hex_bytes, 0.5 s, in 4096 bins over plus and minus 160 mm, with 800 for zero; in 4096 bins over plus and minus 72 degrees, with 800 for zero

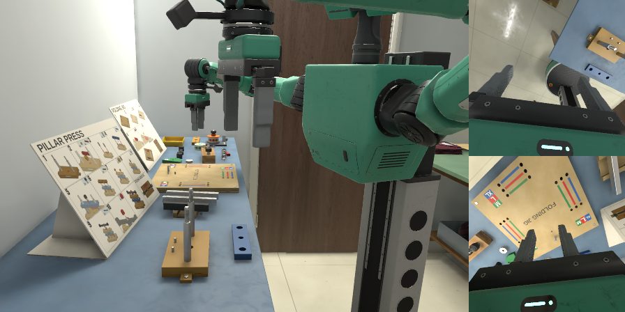R -130 213 1294, 1 100 0, -37 0 -93, 39. L 16 83 485, 0 100 0, -32 0 95, 110. Base. Camera 431, 0 24 97, 100 -2 0

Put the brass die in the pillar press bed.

5D82B39778067FFA3DA5D8008047FF800800800000800800800
